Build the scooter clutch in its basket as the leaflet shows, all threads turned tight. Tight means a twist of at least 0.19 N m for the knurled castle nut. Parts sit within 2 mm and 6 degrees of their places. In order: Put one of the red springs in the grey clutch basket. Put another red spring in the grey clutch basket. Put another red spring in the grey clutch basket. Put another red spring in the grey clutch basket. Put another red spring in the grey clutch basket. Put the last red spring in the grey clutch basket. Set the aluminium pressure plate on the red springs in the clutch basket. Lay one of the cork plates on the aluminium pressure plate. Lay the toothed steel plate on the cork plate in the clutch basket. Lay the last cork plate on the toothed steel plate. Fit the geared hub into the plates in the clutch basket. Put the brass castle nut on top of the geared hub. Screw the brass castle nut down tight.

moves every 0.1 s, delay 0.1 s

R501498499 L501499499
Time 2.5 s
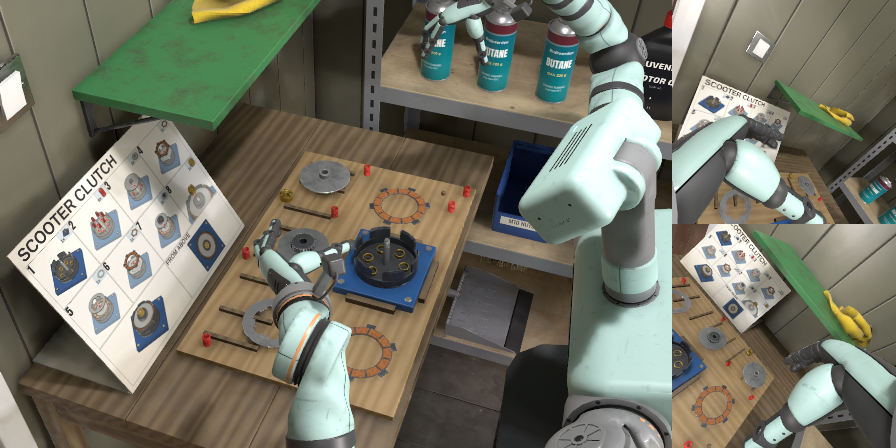C543 R549666533500600500403500525081t513490603i518589604m503590605e623673543 L492664421544518588590490457081t513510603i518411604m503411605e510707322

B504497496
B515490486
B526482476
B531478472
L498500507 B528480475
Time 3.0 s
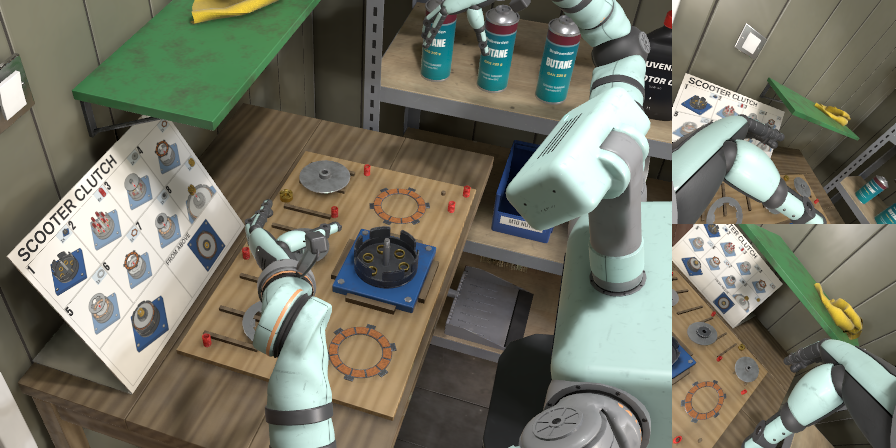C543 R550666542500600501405500530081t513490603i518589604m503590605e623673549 L487664433548518586588491453081t513510603i518411604m503411605e502707332

B518488484
hold
hold
hold
L498500501
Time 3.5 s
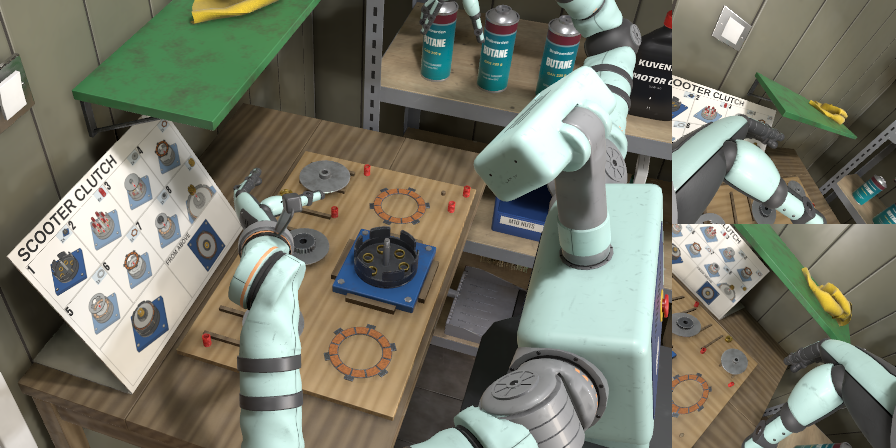C543 R551665550500600501406499534081t513490603i518589604m503590605e624673556 L484663443551518584586491449081t513510603i518411604m503411605e492706344

hold
hold
hold
hold
hold
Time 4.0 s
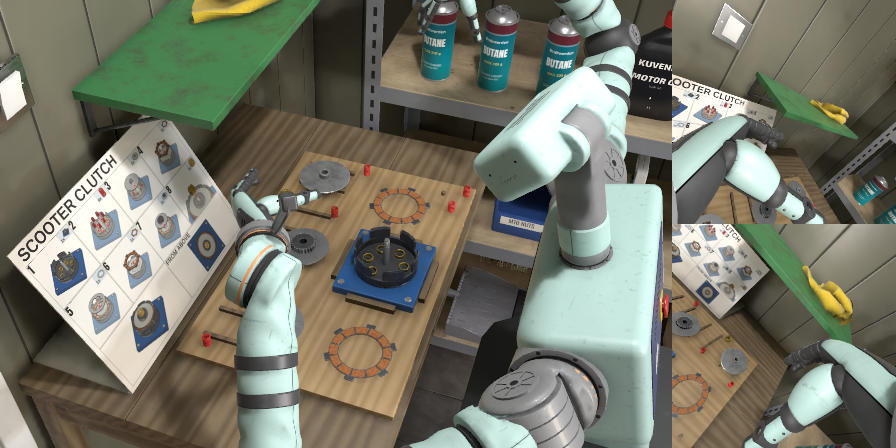C543 R550666552500600500406500534081t513490603i518589604m503590605e624673556 L483664446552518584586490449081t513510603i518411604m503411605e492707345

hold
R500497500 L500497500e501496499
R502491499e505489497 L502490499e505484493
R504483498500500501500e509478495 L504482498500500501500e508474490
R505476497e510472494 L505477497e510468492
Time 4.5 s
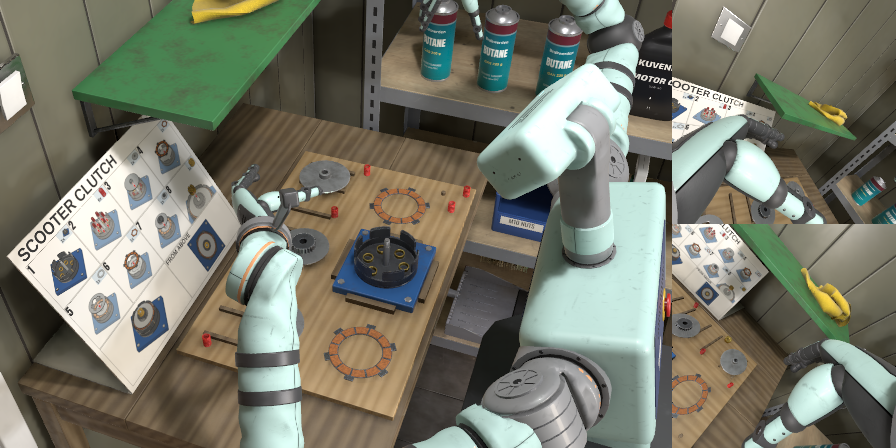C543 R550664552500600500406500534081t513490603i518589604m503590605e625671555 L483661445552518584586490449081t513510603i518411604m503411605e493703344

R504472498501500501500e506469495 L504473498e510466494
R502473499e503470497 L501473499e508469497
R500477499e504472497 L499477500e508474498
R499480500e505473497 L499480500e508476498
R500479500e504474497 L500479499e507476498
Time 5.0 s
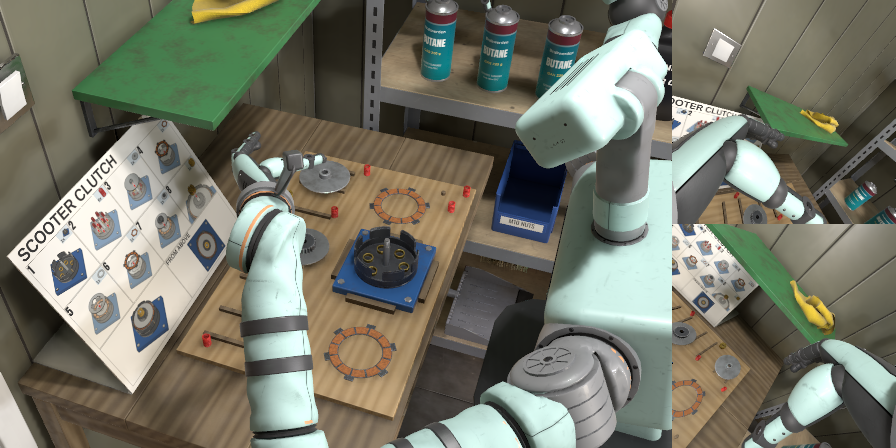C543 R551650551499600501406499534081t513490603i518589604m503590605e629655553 L484647445552519584586491449081t513510603i518411604m503411605e498685340

R501478499e502475498 L500479499e506477499
R500480498e501477499 L501481499e506479500
R500481499500500500500e501477499 L500481499e506479500
R500481500e501477499 L499481499e506479500
R499480499e500478500 L500481500e505479500
